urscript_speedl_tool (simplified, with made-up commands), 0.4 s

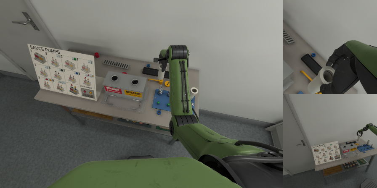R 117 577 516, -3 100 3, -4 -3 100, 42, tips 15 18 125, 23 75 126, 6 76 125, -10 40 63. Base. Camera 865, 0 87 50, 100 0 0

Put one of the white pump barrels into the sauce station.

speedl(in_tool([0.003, 0.000, 0.001, 0.00, 0.00, 0.00]), a=5)
rq_move(149)
set_thumb([0.000, 0.000, 0.000])
set_index([-0.001, 0.003, 0.000])
set_middle([0.000, 0.000, 0.000])
set_ring([0.000, -0.001, 0.002])
set_base([-0.005, 0.000, 0.478])
